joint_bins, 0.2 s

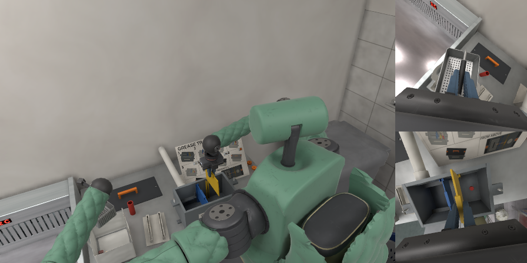R joints 78 43 -89 133 72 -93 -74, 546 -87 262, 10 -4 -99, -27 -96 1, 11. L joints 74 83 -79 128 52 -65 -114, 686 467 347, 62 8 -78, 20 -98 5, 12. Torso joints 834. Base. Camera -331 632 1304, 66 -49 -56, -63 -78 -6

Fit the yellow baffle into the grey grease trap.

127 128 127 127 126 129 128 0 128 128 128 128 128 128 128 0 128 128 128 128
